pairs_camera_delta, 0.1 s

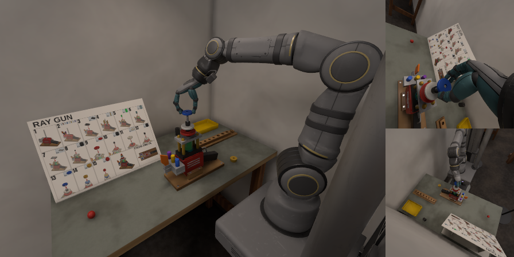R -22 -63 629, 4 89 45, -97 -7 22, 32, tips 12 14 105, 20 58 105, 6 59 105. Base. Camera 507, -3 -89 -45

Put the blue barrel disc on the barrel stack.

position x=+1 y=+6 z=+4 rotation rx=+0.1 ry=+0.0 rz=+0.0 grip=-15 thumb thumb_x=+0 thumb_y=+7 thumb_z=-1 index index_x=-1 index_y=-2 index_z=+0 middle middle_x=+0 middle_y=-4 middle_z=-1 | base forward=+0 left=+0 turn_left=+0.0
